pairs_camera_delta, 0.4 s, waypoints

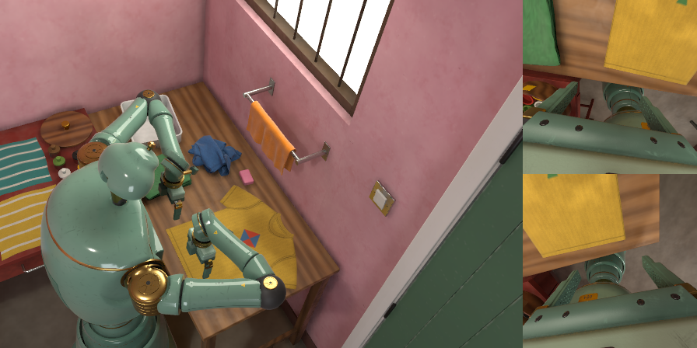R -206 282 1647, -20 65 74, 47 72 -51, 110. L -322 105 1777, -21 65 73, 45 73 -52, 110. Base. Camera 1672, 12 -63 -77

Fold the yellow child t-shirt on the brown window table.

R: position x=-9 y=+46 z=+57 rotation rx=+0.0 ry=+0.2 rz=-0.2 | L: position x=-2 y=+55 z=+75 rotation rx=-2.0 ry=-3.3 rz=+2.4 | base forward=+0 left=+0 turn_left=+0.0
